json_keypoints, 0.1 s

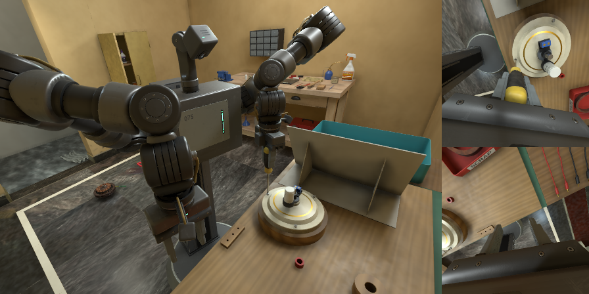R 489 -271 247, 1 0 -100, 0 -100 0, 56. L 349 109 226, 0 0 -100, 97 -25 0, 29. Base. Camera 783 -356 634, -74 47 -48, 57 82 -7
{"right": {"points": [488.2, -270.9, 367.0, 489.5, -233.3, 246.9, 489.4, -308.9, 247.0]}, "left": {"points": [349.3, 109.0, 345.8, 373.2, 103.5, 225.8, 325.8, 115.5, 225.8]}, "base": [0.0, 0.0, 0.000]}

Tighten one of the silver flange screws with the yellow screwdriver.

{"right": {"points": [488.9, -271.1, 366.7, 490.2, -233.4, 246.7, 490.1, -309.1, 246.8]}, "left": {"points": [348.7, 110.5, 342.7, 356.0, 103.6, 222.7, 342.1, 118.0, 222.7]}}
